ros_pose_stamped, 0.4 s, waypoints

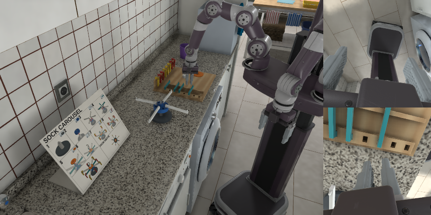R 206 -524 120, 1 0 -100, -79 61 0, 17. L 383 156 280, 0 0 -100, 0 -100 0, 94. Base. Camera 1200 506 971, -48 -64 -59, -80 60 0
right_pose: {position: {x: 0.2062, y: -0.5243, z: 0.1201}, orientation: {x: -0.443, y: 0.896, z: -0.001, w: 0.003}}
right_gripper: {position: 0.0167}
left_pose: {position: {x: 0.3831, y: 0.1556, z: 0.2801}, orientation: {x: -1.000, y: 0.000, z: 0.001, w: 0.000}}
left_gripper: {position: 0.0940}
base: {forward: 0.0000, left: 0.0000, turn_left: 0.000}

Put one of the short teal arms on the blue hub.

right_pose: {position: {x: 0.1844, y: -0.5319, z: 0.0729}, orientation: {x: -0.262, y: 0.965, z: -0.001, w: 0.001}}
left_pose: {position: {x: 0.3828, y: 0.1554, z: 0.2802}, orientation: {x: -1.000, y: 0.000, z: 0.001, w: 0.000}}
base: {forward: 0.0001, left: 0.0001, turn_left: 0.000}
